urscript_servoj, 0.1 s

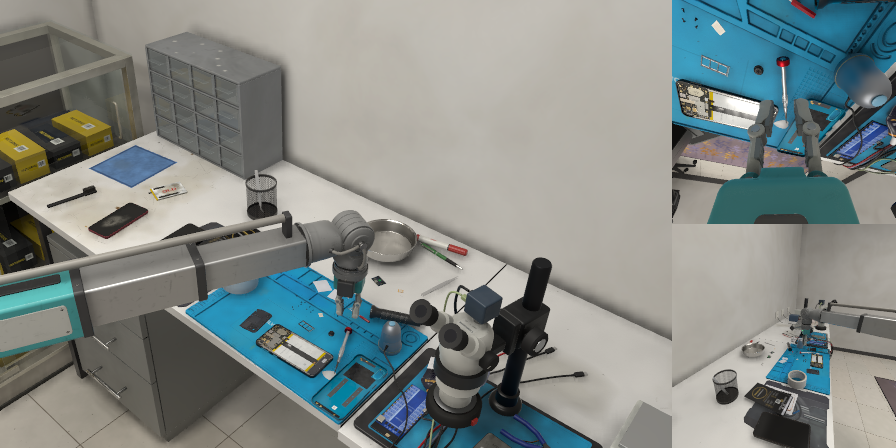R joints -19 169 169 0 -90 129, 829 269 87, 0 0 -100, 94 -33 0, 19. Torso joints 536. Camera 683 -737 1016, 9 81 -58, 100 -9 3
servoj([-0.3347, 0.169, 0.169, -0.0042, -1.5659, 2.2435])
rq_move(185)
set_torso([0.536])

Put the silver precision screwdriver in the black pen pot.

set_torso([0.514])
